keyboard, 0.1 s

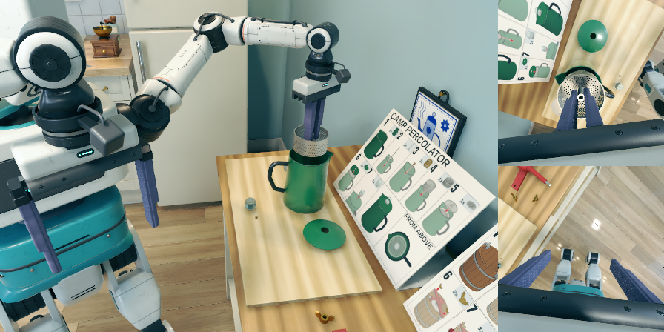R -197 373 370, 0 100 0, -78 0 -62, 128. L 173 488 867, 0 100 0, -78 0 -62, 13. Camera 725, 1 56 83, 100 -1 0

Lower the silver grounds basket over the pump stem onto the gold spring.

L> f4 x5
